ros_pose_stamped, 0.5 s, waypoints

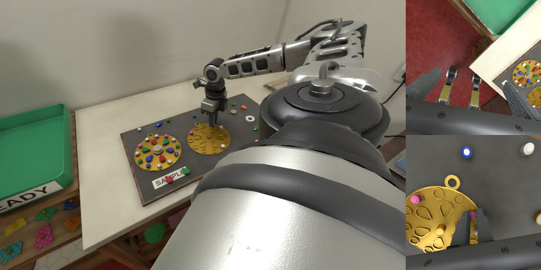R 300 -531 812, 0 0 -100, 0 -100 0, 12. L 462 -12 1089, 0 0 -100, 0 -100 0, 110. Base. Head -60 45. Camera 80 -70 1253, 35 -61 -71, -87 -50 0
right_pose: {position: {x: 0.3001, y: -0.5307, z: 0.8117}, orientation: {x: 1.000, y: 0.000, z: 0.000, w: 0.001}}
right_gripper: {position: 0.0124}
left_pose: {position: {x: 0.4621, y: -0.0120, z: 1.0893}, orientation: {x: 1.000, y: 0.000, z: 0.000, w: 0.000}}
left_gripper: {position: 0.1100}
base: {forward: 0.0000, left: 0.0000, turn_left: 0.000}
head: {pan: -1.047, tilt: 0.787}

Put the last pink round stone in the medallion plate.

right_pose: {position: {x: 0.3006, y: -0.5314, z: 0.8095}, orientation: {x: 1.000, y: 0.000, z: 0.000, w: 0.000}}
right_gripper: {position: 0.0274}
left_pose: {position: {x: 0.4625, y: -0.0125, z: 1.0889}, orientation: {x: 1.000, y: 0.000, z: 0.000, w: 0.000}}
head: {pan: -1.045, tilt: 0.787}
